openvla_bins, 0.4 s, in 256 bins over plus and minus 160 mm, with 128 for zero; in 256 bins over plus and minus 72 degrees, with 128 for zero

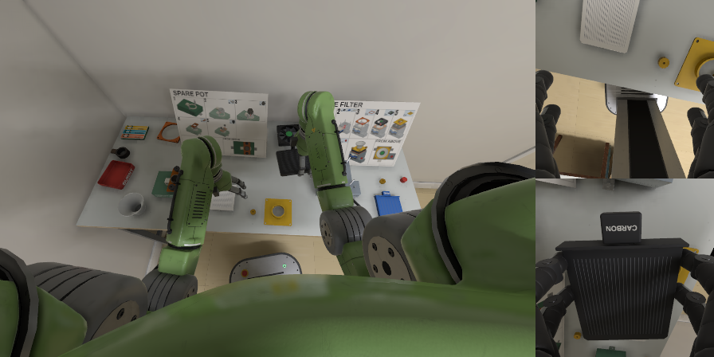R 125 -69 736, 0 45 89, 16 88 -44, 96, tips 18 -57 148, 18 54 147, -18 54 147, -18 -57 147. L -155 56 691, 0 45 89, 99 -15 7, 126, tips 18 74 147, 18 -74 147, -18 -74 147, -18 74 147. Base. Camera 850, 0 -45 -89

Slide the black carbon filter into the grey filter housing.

128 128 128 128 128 128 163 128 128 128 128 128 128 128 128 128 128 128 128 128 128 128 128 128 128 255 128 128 128 128 128 128 128 128 128 128 128 128 125 130 108
